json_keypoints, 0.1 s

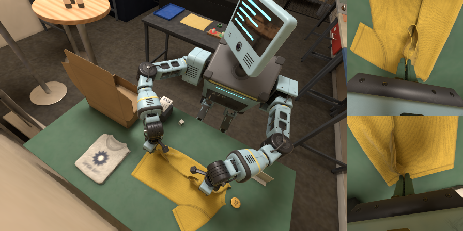R 596 -247 55, 4 -1 -100, 100 -7 4, 3. L 652 70 90, 3 1 -100, -98 17 -3, 4. Base. Camera 912 -56 900, -56 -19 -81, -45 89 10
{"right": {"points": [591.1, -245.2, 174.6, 585.0, -245.7, 54.2, 607.6, -247.3, 55.2]}, "left": {"points": [648.0, 69.6, 209.6, 640.3, 72.5, 89.3, 663.6, 68.5, 90.0]}, "base": [0.0, 0.0, 0.000]}

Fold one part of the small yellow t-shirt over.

{"right": {"points": [585.3, -245.4, 184.1, 577.5, -246.1, 63.9, 597.4, -247.6, 64.3]}, "left": {"points": [634.3, 71.3, 229.2, 625.1, 73.2, 109.1, 644.8, 70.2, 109.3]}, "base": [0.1, 0.0, 0.000]}
